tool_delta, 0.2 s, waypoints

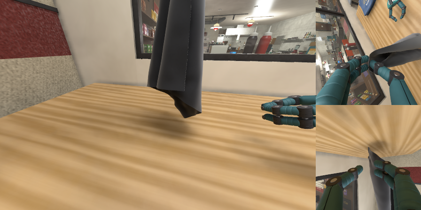R 273 129 220, -69 42 59, -66 -1 -75, 25, tips 0 -21 146, 12 21 147, -12 21 146. L 49 -276 304, 67 61 42, -55 79 -28, 0, tips 0 10 146, 12 -6 147, -12 -6 147. Base. Head 10 28. Camera 1070, 0 47 88, 100 0 0

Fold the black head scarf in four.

R500500500500500500501t500500500i500500500m500499500 L496499500501498484500t500483492i500513494m500513494 B500500500 E500501
